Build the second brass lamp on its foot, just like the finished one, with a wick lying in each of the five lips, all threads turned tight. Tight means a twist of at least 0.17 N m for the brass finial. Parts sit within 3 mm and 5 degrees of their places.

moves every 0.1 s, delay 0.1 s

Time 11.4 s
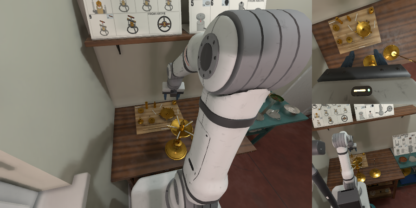C545 R525622384502595530600499498059e530516289

R457528503507505500500
R463525503507504500500
R467524502506503500500
R470524501505503500500
R472524501505504500500
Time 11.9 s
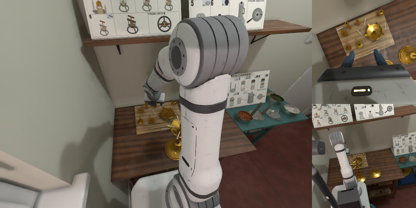C545 R500638387506590543599499488059e521520299

R472525502506504500500
R471527502506504500500
R469531502506504499500
R468537503506504499500
R467545505507505499500
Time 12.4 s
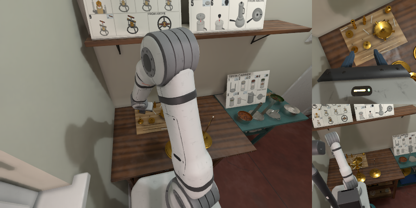C545 R484652387511585551598499481059e507527311

R468551507507505499500
R474554511507504499500
R483552514506504499500
R493541514505503499500
R499526511503502500500
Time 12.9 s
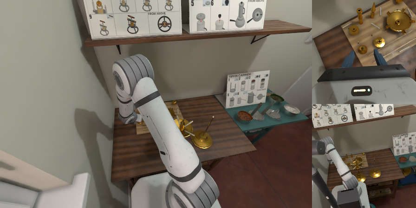C545 R470679392517578560596499473059e485548327

R501512506
R501504503
hold
hold
hold
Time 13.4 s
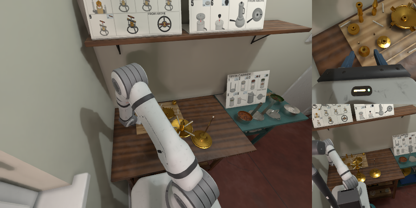C545 R470687395519577561596500471059e481555331

hold
R501507503
R502515506
R502522509
R503524511
R503522511
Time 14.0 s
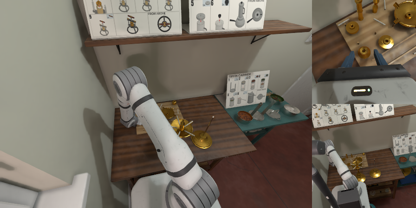C545 R470693398519577561596500471059e480560335

R503518509
R502511506
hold
R500501501
hold
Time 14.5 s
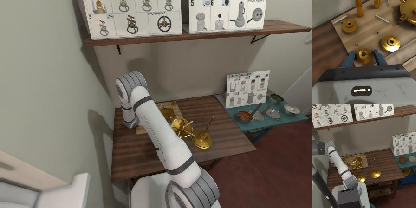C545 R472700402519577561596500471059e480567340

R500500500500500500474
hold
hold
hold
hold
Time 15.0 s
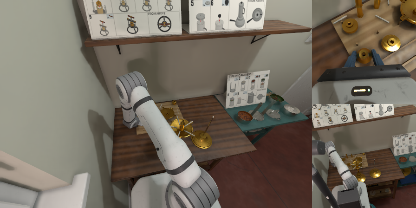C545 R471700402519577561596500471047e480568340

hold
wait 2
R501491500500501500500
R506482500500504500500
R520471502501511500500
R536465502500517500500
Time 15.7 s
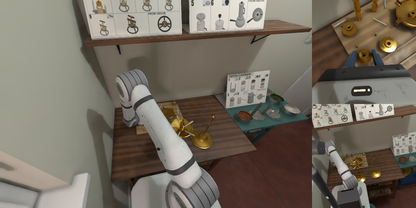C545 R473697402520577561595500469047e481565338

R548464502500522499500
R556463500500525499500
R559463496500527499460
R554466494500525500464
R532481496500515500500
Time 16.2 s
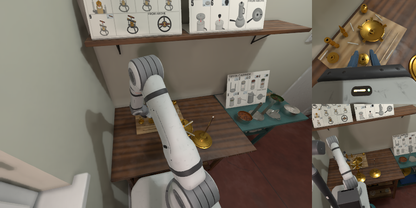C545 R497678402542577549576500434033e494550336

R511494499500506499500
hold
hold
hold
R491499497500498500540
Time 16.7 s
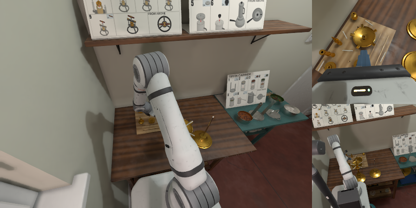C545 R505673401548576542566500425000e498547335

R480499495500496500540
R466502491500493500540
R455508489500490500540
R447514489500488500540
R446517490500487500536
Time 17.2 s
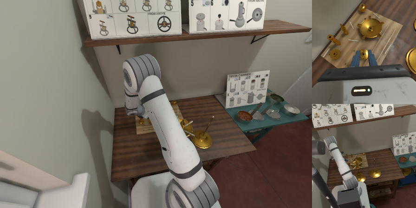C545 R489675397543576548574500433028e491548332

R453520492500489500500
R463521495500491501500
R477519500500493501500
R490515502
R497509502500498500500
